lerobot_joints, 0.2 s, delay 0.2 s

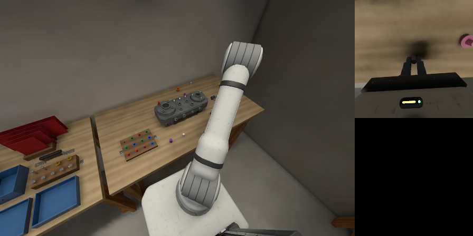R joints 49 41 109 0 31 -53, 392 -384 25, -1 1 -100, 7 -100 -1, 14. Torso joints 557. Base. Head -26 49. Camera -7 116 725, 59 -28 -76, -44 -90 0
{"j1.pos": 49.2, "j2.pos": 40.6, "j3.pos": 108.7, "j4.pos": 0.0, "j5.pos": 31.4, "j6.pos": -53.4, "grip.pos": 13, "t1.pos": 557.3, "forward.pos": 0.0, "left.pos": 0.0, "turn_left.pos": 0.0, "pan.pos": -25.9, "tilt.pos": 49.4}

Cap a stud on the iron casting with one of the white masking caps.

{"j1.pos": 48.1, "j2.pos": 37.7, "j3.pos": 107.7, "j4.pos": 0.0, "j5.pos": 35.2, "j6.pos": -52.2, "grip.pos": 12, "t1.pos": 557.3, "forward.pos": 0.0, "left.pos": 0.0, "turn_left.pos": 0.0, "pan.pos": -25.9, "tilt.pos": 49.4}
